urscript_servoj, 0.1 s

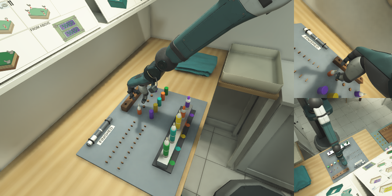R joints -1 53 85 6 0, 733 29 897, 0 0 -100, 100 2 0, 17, tips 15 25 124, 15 69 125, 6 43 74. Torso joints 682. Camera 434 451 1383, 38 -62 -68, -87 -49 -4
servoj([-0.0212, 0.9199, 1.4789, 0.0962, -0.0036])
rq_move(211)
set_thumb([0.015, 0.025, 0.124])
set_index([0.015, 0.069, 0.125])
set_middle([0.006, 0.043, 0.074])
set_torso([0.682])

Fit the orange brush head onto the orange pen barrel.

servoj([-0.0214, 0.9635, 1.4658, 0.0661, -0.0034])
rq_move(212)
set_thumb([0.015, 0.024, 0.124])
set_index([0.015, 0.069, 0.126])
set_middle([0.006, 0.044, 0.074])
